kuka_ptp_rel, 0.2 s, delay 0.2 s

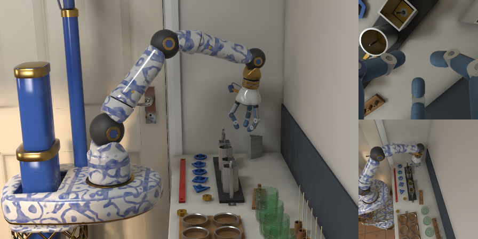R joints -30 34 -15 76 17 77 2, 526 217 163, -13 11 -99, 98 19 -11, 34, tips 0 -26 146, 21 12 145, -22 12 145. Torso joints 463. Base. Camera 310 -1742 720, -1 97 -26, 100 0 -3

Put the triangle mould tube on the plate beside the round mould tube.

PTP_REL {A1 0.21, A2 10.62, A3 2.19, A4 -16.40, A5 2.08, A6 5.22, A7 3.49}
GRIP(43.1)
